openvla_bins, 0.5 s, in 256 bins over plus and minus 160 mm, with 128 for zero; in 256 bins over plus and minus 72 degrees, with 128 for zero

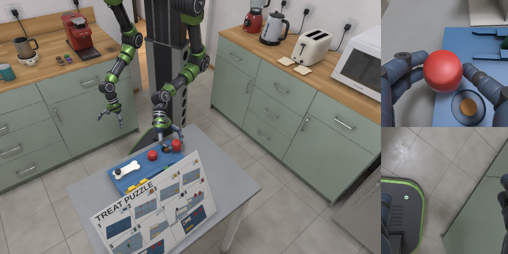R -512 -32 1556, -37 78 51, -92 -38 -9, 126, tips 0 -75 146, 12 74 147, -12 74 147. L -71 80 1171, 57 82 3, -76 54 -35, 40, tips 0 29 145, 12 -27 146, -12 -30 146. Base. Camera 1826, 4 -70 -71

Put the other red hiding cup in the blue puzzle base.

128 128 128 128 128 128 255 128 128 128 128 128 128 128 128 128 105 131 137 128 134 134 51 128 128 128 128 128 128 128 128 128 128 128 128
